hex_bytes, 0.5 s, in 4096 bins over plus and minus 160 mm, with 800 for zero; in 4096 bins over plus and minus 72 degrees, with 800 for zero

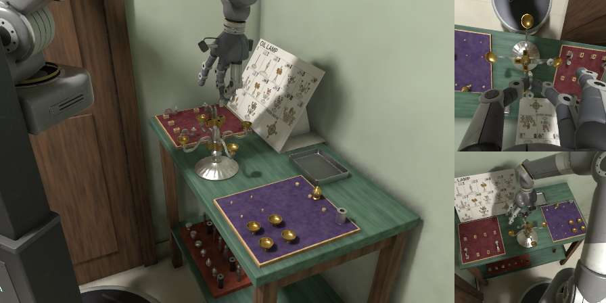R -8 462 1115, -14 99 -1, -48 -6 88, 0, tips 0 -12 175, 30 96 176, 0 12 177, -30 94 177. Base. Camera 712, 0 51 86, 100 1 0

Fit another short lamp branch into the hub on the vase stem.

81C7758DE800800800FFF800800800800800800800800800800800800800800800
